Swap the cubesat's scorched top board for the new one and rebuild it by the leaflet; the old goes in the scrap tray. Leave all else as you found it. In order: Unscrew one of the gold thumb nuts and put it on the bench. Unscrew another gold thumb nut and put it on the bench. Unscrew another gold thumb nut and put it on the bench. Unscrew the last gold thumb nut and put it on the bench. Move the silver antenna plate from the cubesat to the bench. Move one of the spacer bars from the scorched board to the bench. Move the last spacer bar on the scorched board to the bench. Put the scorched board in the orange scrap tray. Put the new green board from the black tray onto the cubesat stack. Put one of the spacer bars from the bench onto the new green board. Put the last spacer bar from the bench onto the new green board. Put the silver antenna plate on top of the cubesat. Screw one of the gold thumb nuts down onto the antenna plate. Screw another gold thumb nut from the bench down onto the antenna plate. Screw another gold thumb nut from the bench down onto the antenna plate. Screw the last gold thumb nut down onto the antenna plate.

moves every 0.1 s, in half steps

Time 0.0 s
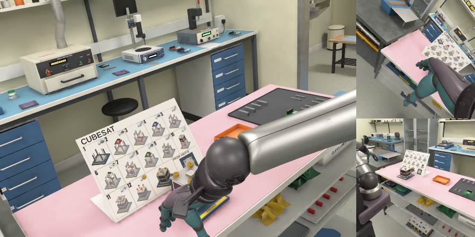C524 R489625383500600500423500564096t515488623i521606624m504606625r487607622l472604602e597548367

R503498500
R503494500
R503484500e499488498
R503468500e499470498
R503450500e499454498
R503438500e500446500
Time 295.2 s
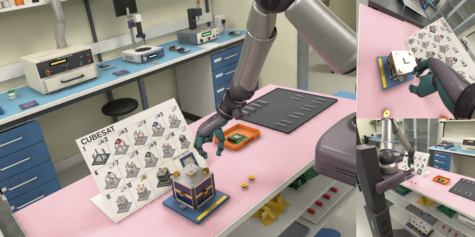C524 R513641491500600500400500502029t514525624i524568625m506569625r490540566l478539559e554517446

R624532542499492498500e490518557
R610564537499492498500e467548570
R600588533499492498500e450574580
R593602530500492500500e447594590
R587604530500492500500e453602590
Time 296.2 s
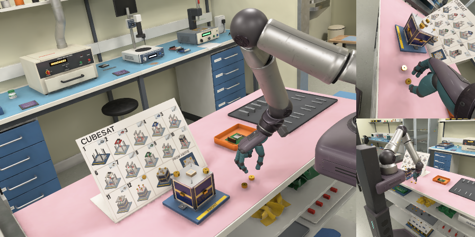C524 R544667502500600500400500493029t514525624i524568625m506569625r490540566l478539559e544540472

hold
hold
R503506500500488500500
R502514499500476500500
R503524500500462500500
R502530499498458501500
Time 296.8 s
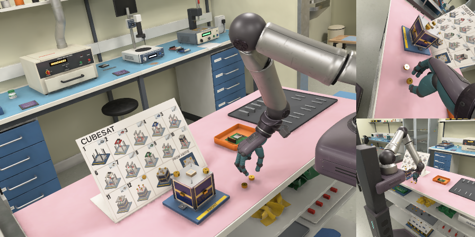C524 R544670502501600500402501478029t514525624i524568625m506569625r490540566l478539559e543543474

R503530500498468501500
R503528500500482500500
R503522500
R502518499
hold
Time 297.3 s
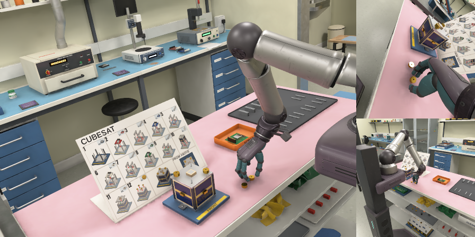C524 R544676502501600500406501467029t514525624i524568625m506569625r490540566l478539559e541549477

hold
R503500500
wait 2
Rt501505500i500496500m500496500
hold
Rt500505500i500495500m500496500
Rt500505500i500495500m500496500
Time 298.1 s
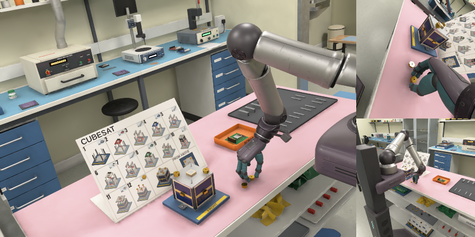C524 R544676502501600500406501467020t515530624i524565625m506565625r490540566l478539559e541550477

Rt500504500i500495500m500496500
Rt500504500i500495500m500496500
Rt500500499i499500500m500495500
Rt500506498i499497499m500498499
R503490500t501515495i499493497m500495497r500501498l501500498
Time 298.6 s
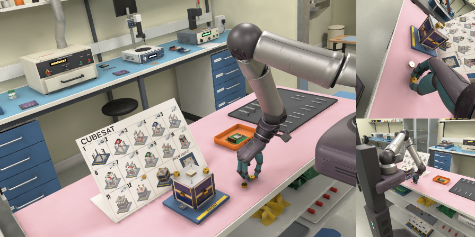C524 R544676502501600500405501467015t515531624i524561626m506561626r490540566l478539559e541550477

R502478499498498501500t502519494i499491497m500495497r500500497e500488490
R497466500498488501500m500494497l501501497
R490458497500472500500t502516495r500500497
R476450495501442502500t502515495r500500497l501500498
R465440494501412502500m500493497r500500497l500500498
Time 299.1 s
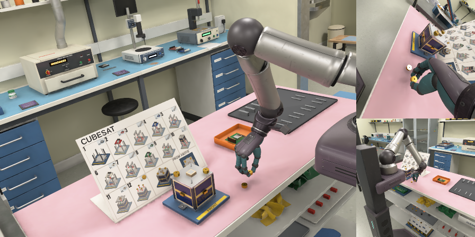C524 R542669501500600500411500454011t515534624i524561625m506561625r490540562l479540556e542546474

R456434491500390500500e488490457
R451430492499378498500t503517494i498490497m500492497r500500497l500500498
R450430490499372498500t503520493i498489496m499491496l500501498
R448430491499372498500t504522492i497488496m499490496r500501497l500501498
R448430491500372500500l500501498
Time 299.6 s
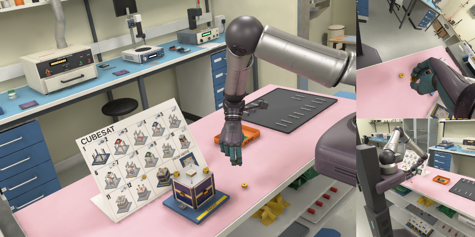C524 R531655499500600500480500402010t515535624i524560625m506560624r490540558l479541553e539543464

R447430490500372500500
R443438488500372500500t503521492i498487495r499501499l500501499
R438448487502372499500
R431464484502372499500
R425476484502372499500m500492496r500502499
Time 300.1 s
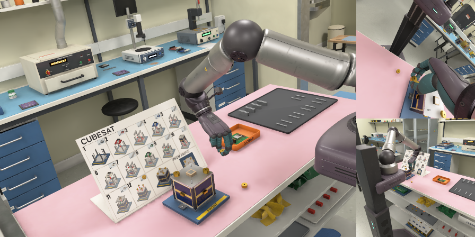C524 R518643497499600500569501427010t515535624i525560625m505560624r490541557l478542551e536544452

R421488482499372498500e475548414
R418494481499372498500e474570385
R417496480500372500500e476586365
R417498480501376502500e489592358
R427500482501390502500e499588376
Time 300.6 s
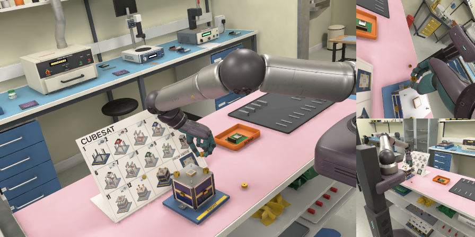C524 R500641493500600499599500514010t515535624i525560625m505560624r490543556l478542551e531558428

R442504486503408500500e504570405
R464510492503442500500e504546445
R485516496501470502500
R497514500
hold
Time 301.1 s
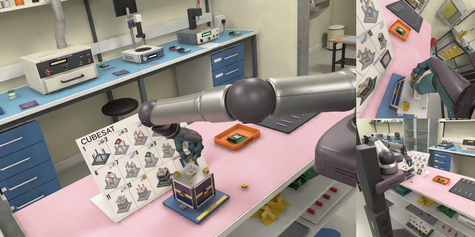C524 R492644491500600500584500554010t515535624i525560625m505560624r490543556l478542551e532567416

hold
hold
hold
R502500499
R502504499
R502506499
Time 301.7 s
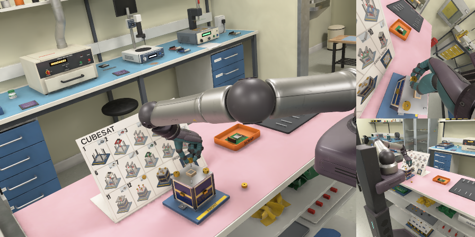C524 R491645491500600500584500554010t515535624i525560625m505560624r490543556l478542551e532568416

R503508500
R503506500
R503506500
hold
hold
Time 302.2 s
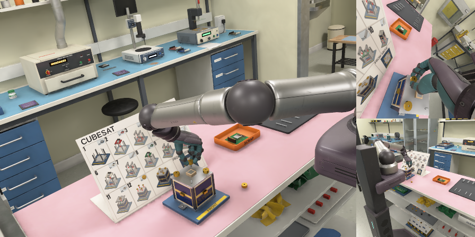C524 R491646491500600500584500554010t515535624i525560625m505560624r490543556l478542551e532569416

hold
R504502499t502521492i497487495
R504506499
R503510498
R502510499
R502506499500506500500
